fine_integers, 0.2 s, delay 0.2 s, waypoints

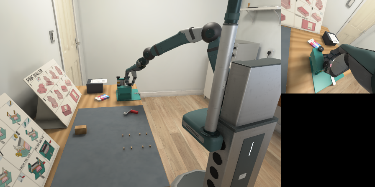R 463 394 117, -7 13 -99, 86 52 0, 15, tips 9 33 123, 24 62 125, 7 65 124. Base. Camera -608 740 527, 86 -34 -39, -36 -93 1
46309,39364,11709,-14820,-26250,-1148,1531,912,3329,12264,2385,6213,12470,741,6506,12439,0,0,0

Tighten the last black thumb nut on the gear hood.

46324,39155,11694,-16134,-24410,-2068,39,2312,6529,10764,2077,4777,11938,541,4706,11639,1,-1,2
